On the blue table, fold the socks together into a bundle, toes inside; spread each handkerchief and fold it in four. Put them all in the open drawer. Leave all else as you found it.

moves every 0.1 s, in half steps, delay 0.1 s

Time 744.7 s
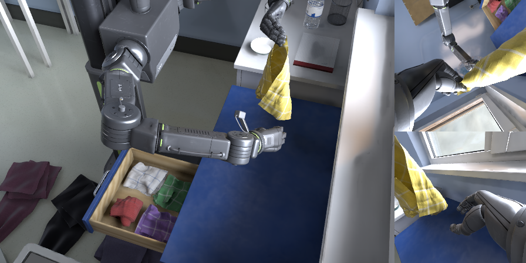C550 R545716434502564576600500497034t512516604i517563605m504563605r489563602l477565591e448677408 L555669474540531414591500542000t512465606i517457606m502460606r490462602l477460591e548687586

L510496499500460500500e486438527
L510498499500460500500
L511498497500460500500
L511498497500460500500
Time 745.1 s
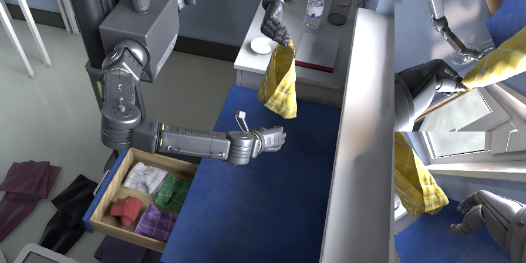C550 R545716434502564576600500497034t512516604i517563605m504563605r489563602l477565591e448676408 L558668474559531425578500562000t512465606i517457606m502460607r490462602l477460591e546677590

L510496499500460500500
L510496499500460500500
L511496497500460500500
L511496497498460499500
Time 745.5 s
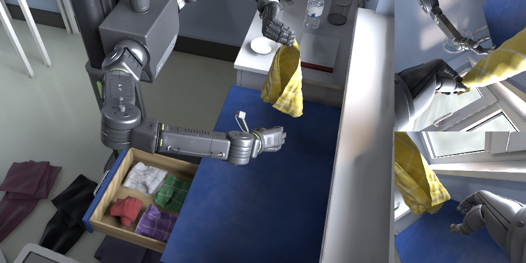C550 R545716434502564576600500497034t512516604i517563605m504563605r489563602l477565591e448676408 L560668474574531441563499578000t512465606i517457606m502460607r490462602l477460591e544668590

L511496497498460499500
L511496497498460499500e494482464
L511496497498460499500
L511496497498458499500
